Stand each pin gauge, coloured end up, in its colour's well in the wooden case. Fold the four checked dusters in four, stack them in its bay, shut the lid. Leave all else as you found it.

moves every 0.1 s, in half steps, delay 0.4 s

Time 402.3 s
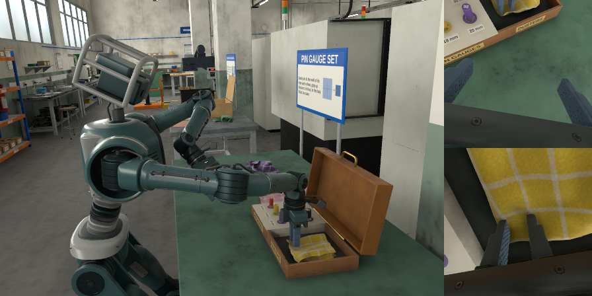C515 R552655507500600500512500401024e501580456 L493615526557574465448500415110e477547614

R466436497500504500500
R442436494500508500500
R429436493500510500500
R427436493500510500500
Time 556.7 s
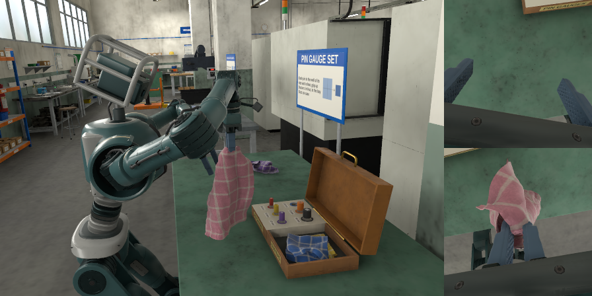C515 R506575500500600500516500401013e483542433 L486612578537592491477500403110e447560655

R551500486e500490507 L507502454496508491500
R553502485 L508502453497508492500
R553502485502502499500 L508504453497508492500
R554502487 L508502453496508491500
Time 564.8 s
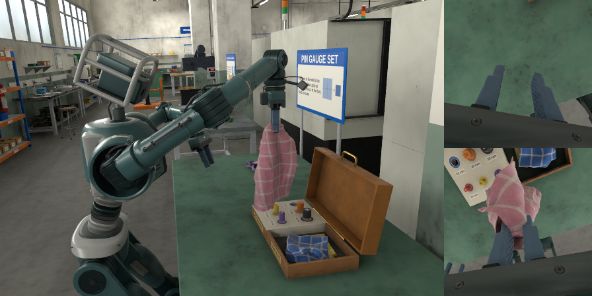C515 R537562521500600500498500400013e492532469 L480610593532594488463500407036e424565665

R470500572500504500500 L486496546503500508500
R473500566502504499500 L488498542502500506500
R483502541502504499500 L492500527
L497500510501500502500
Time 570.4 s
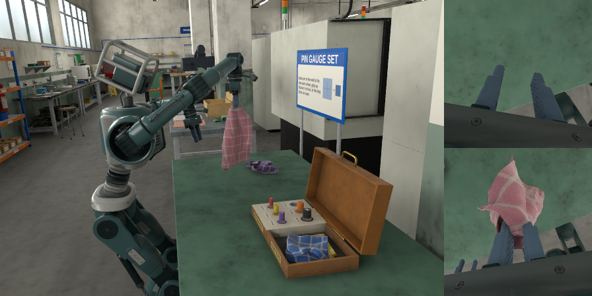C515 R512562631500600500490500400013e474529571 L463609694524597490462500408036e398569752

hold
hold
hold
hold
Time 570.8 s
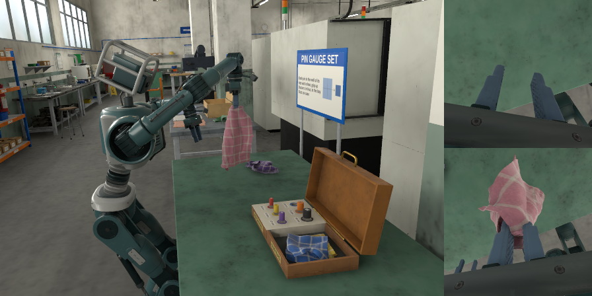C515 R512562631500600500490500400013e474529571 L463609694524597490462500408036e398569752

hold
hold
hold
hold
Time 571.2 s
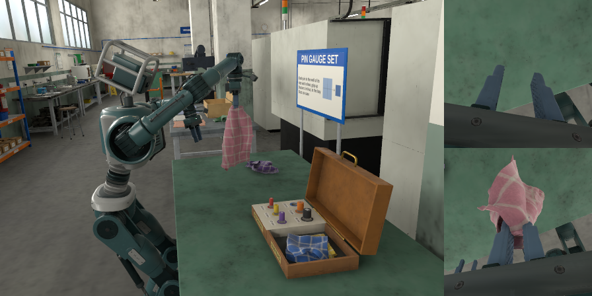C515 R512562631500600500490500400013e474529571 L463609694524597490462500408036e398569752

hold
hold
R501502502
R505514507
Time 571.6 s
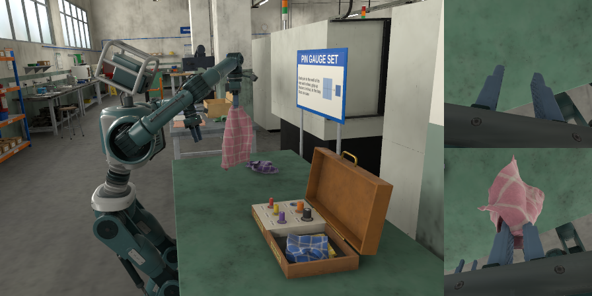C515 R512562631500600500490500400013e474529571 L463609694524597490462500408036e398569752

R509528513
R513536515
R514536517
R513534518
R513534518
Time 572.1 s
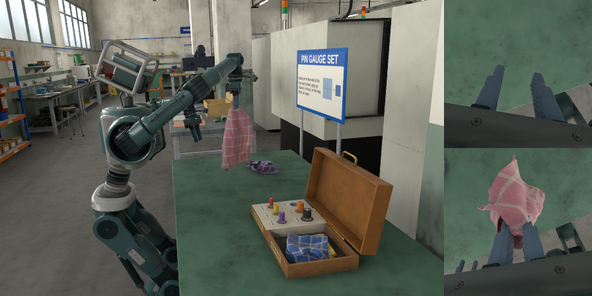C515 R513565632500600500490500400013e475531572 L463609694524597490462500408036e398569752

R511534516
R512534514
R502530506
R492528496
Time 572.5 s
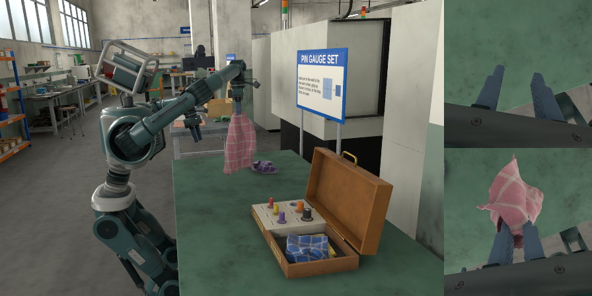C515 R516571635500600500490500400013e477535575 L463609694524597490462500408036e398569752

R489528491
R488528489
R487526492
R486526490
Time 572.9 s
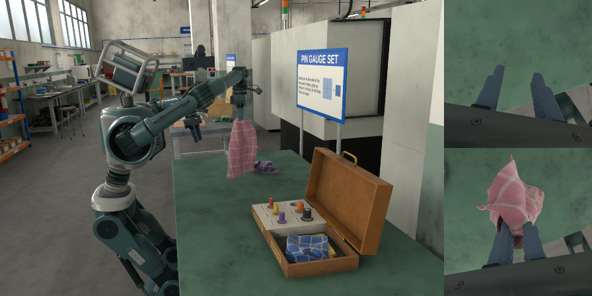C515 R517578637500600500490500400013e478537574 L463609694524597490462500408036e398569752

R481526487
R477526482
R473526480
R473526480e500496468
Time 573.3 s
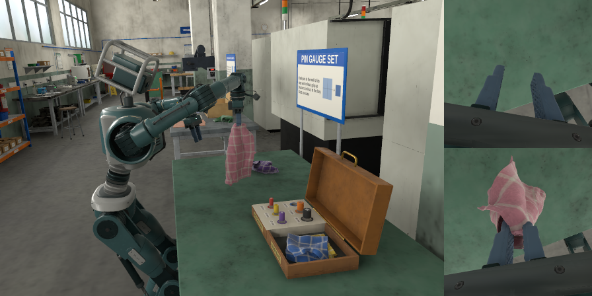C515 R514584635500600500490500400013e480539569 L463609694524597490462500408036e398569752

R473526482
R473526482
R475526481
R475526481
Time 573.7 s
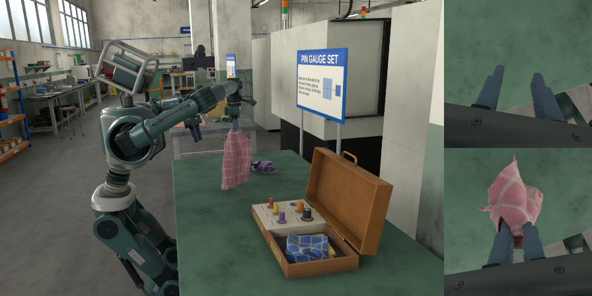C515 R509590632500600500490500400013e480539562 L463609694524597490462500408036e398569752

R475528481500500500500
R476532483
R479532483502500499500
R480532485
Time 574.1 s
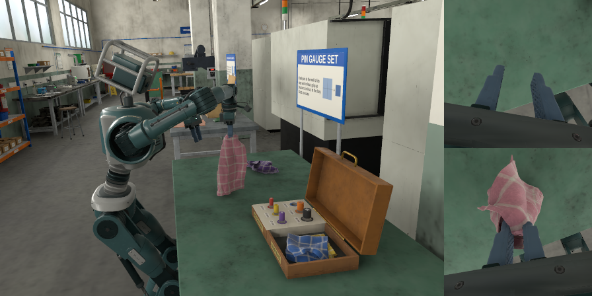C515 R504595628500600500490500400013e480539556 L463609694524597490462500408036e398569752

R480532485500500497500
R479534483
R479534483
R479532483502500499500
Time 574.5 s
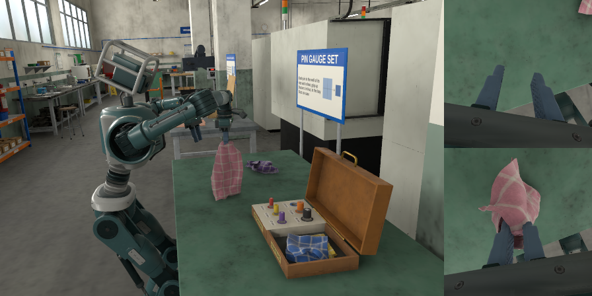C515 R499602624501600501490501400013e481541551 L463609694524597490462500408036e398569752

R477532484
R477532484e497502485
R480532485502500499500
R480532485
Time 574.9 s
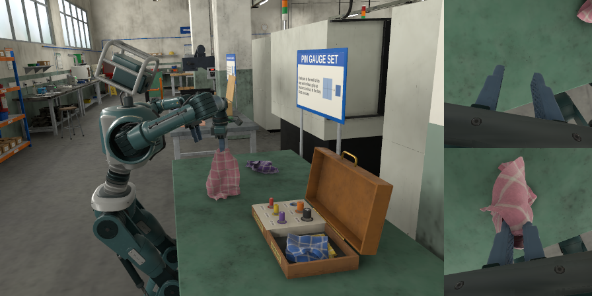C515 R494609621502600501491501400013e481543547 L463609694524597490462500408036e398569752

R479534483
R479532483500500497500
R479532483
R477532484
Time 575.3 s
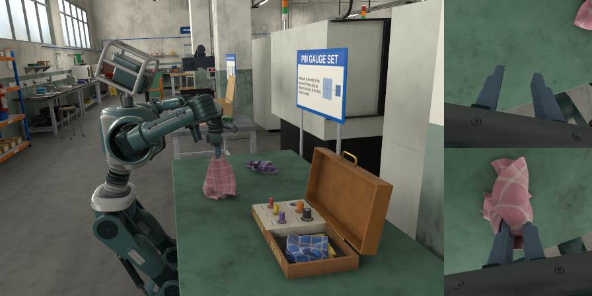C515 R489617618503600502491503400013e481545544 L463609694524597490462500408036e398569752

R477534484502500499500
R479534483
R479532483
R478532486502500499500
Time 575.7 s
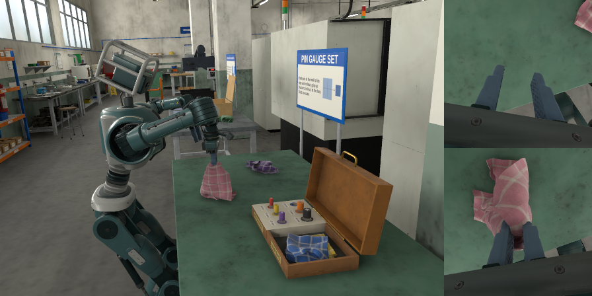C515 R484623615504600503491503400013e481547541 L463609694524597490462500408036e398569752

R477532484500500497500
R475532481500500497500
R473532480502500496500
R473530480e500508493
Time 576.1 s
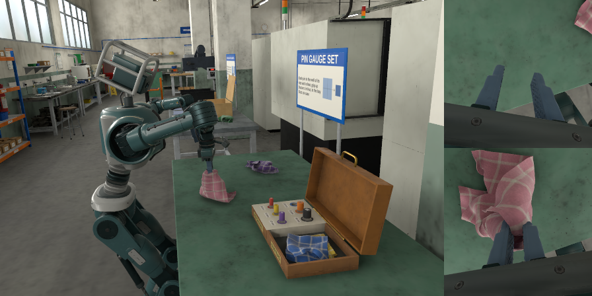C515 R480630611505600503491504401013e481550539 L463609694524597490462500408036e398569752

R472530481502500499500e501508494
R476528483502500499500
R485520489502500499500
hold
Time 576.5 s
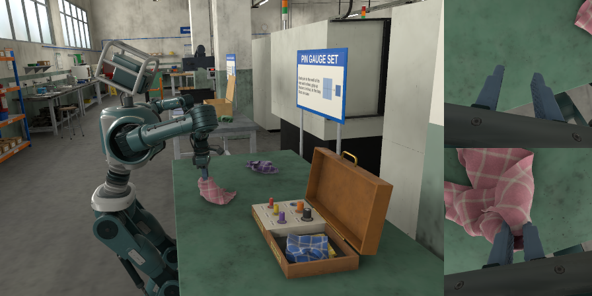C515 R474637607508600505491505401013e481552537 L463609694524597490462500408036e398569752

hold
hold
R490512492500500497500
R477526484
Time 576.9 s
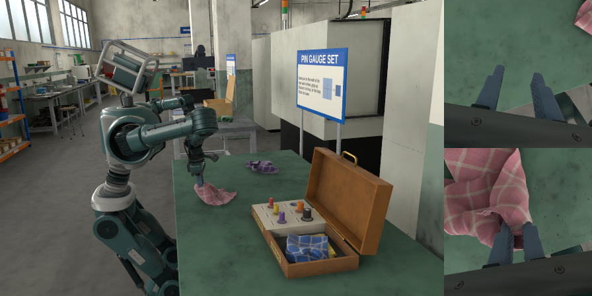C515 R470642605509599506491507401013e482554536 L463609694524597490462500408036e398569752

R472532481502500496500
R475530481
R475526481502500499500
R476522483
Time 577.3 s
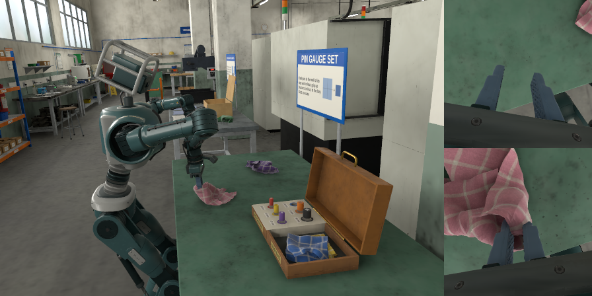C515 R468644603510599506491507401013e482556536 L463609694524597490462500408036e398569752

R476520483
R479518483
R486510490
hold
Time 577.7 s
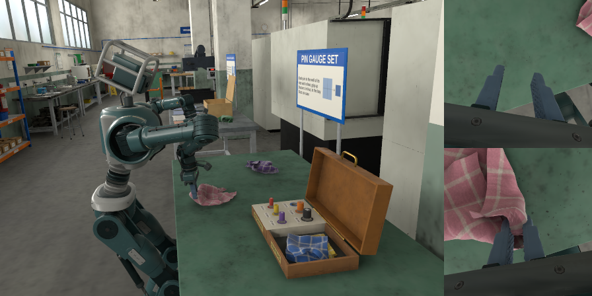C515 R462651599511599507491508401013e482561534 L463609694524597490462500408036e398569752

R500500500
hold
hold
hold
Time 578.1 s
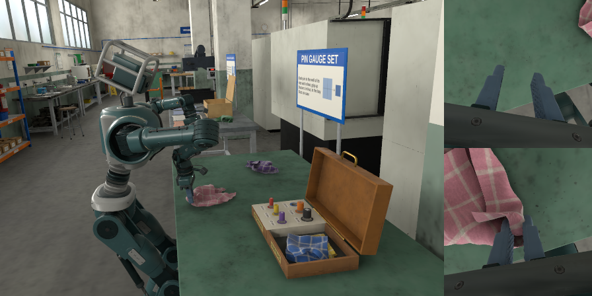C515 R459652597511599507491508401013e483563534 L463609694524597490462500408036e398569752

R500500500500500500531
hold
hold
hold
hold
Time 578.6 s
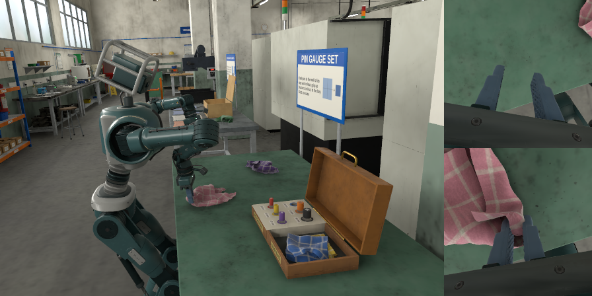C515 R459652597511599507491508401025e483563534 L463609694524597490462500408036e398569752

hold
hold
hold
R499472498494498509500 L504500471502494506500
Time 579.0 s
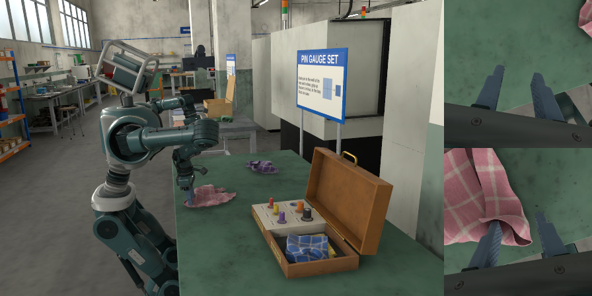C515 R459652597511599507491508401044e482563534 L463609694524597490462500408036e398569752

R500444497490496517500 L508500441505488514500
R503432498489494520500e481436491 L512500426506486515500
R502432499489494520500e481446491 L510500427506486515500
R506428508494492512500e482454495 L506496439504486512500
R511424516498490504500e483458497 L505494448502486510500
R515424521499488498500e486460500 L507492454501488509500
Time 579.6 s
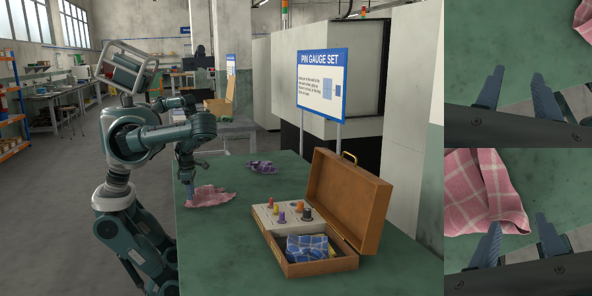C515 R459643597501600502493502400044e480554532 L464609684517598494468500405036e414565750

R518424522500488497500e484462501 L505492455501488509500
R518426522500488497500e484464501 L505490455501488509500
R518424522500490497500 L507490454501488509500
R516424523500488497500 L507492454501488509500
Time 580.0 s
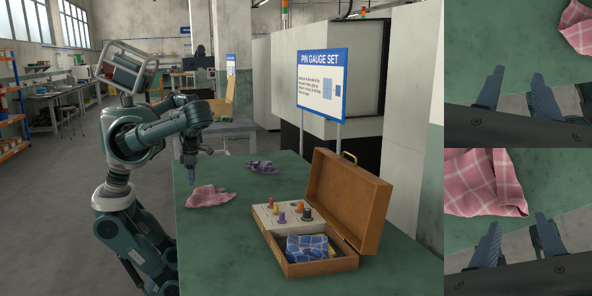C515 R462627600497600499500499400044e477545532 L465608672509600498478500403036e431559742

R515430521500488497500 L505492458500490507500
R509458513 L502496472499494506500
R503484505
hold
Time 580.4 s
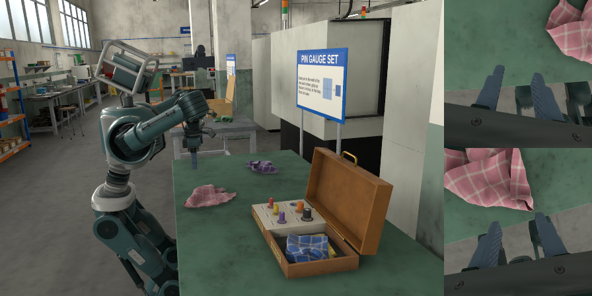C515 R465611604499600500509500400044e473538532 L466606662502600500487501401036e442555734

hold
hold
hold
R500502500
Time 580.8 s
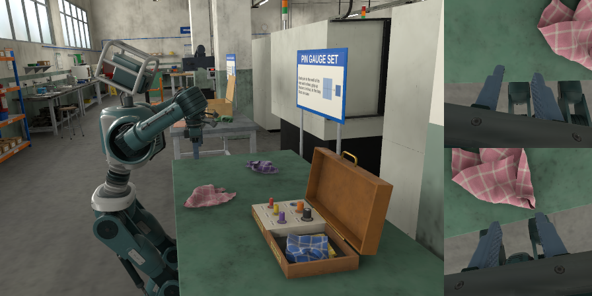C515 R467605606500600500512500401044e473536533 L466606659500600500489500401036e445554731

R502504499
hold
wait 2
R512502489502504499492 L511516492500484500497e507496493
R525504480502510499500 L524532486500470500500
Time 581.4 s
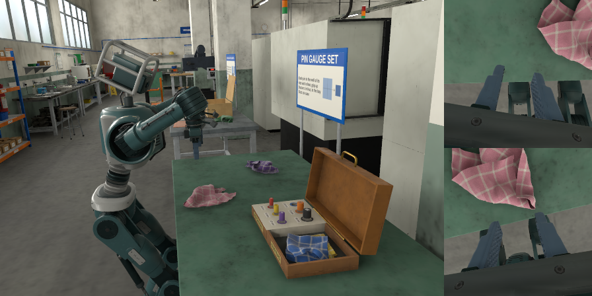C515 R467606606500600500511500401044e473537533 L466606659500600500489500401036e445554731

R533506474500512500500e491506472 L528540481502464499500
R533506474500512500500 L528540481500462497500
R532506475500512500500 L528540481499462498500
R532506475500512500500 L529540482499462498500
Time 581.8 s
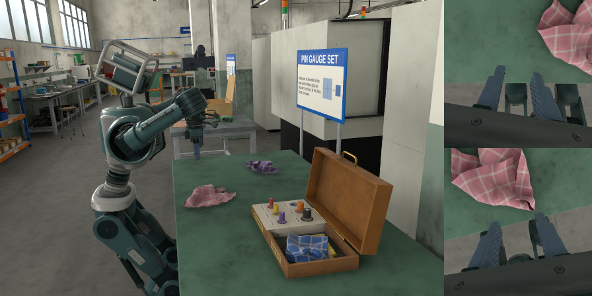C515 R469606604500600500508500400036e472538530 L469609657499600500500500400033e447554729

R533506474500512500500 L528540481500464500500
R532506475499512498500 L526540482500464500500
R532506475499512498500 L528540481499464498500
R532506475500512500500 L529540482500462497500
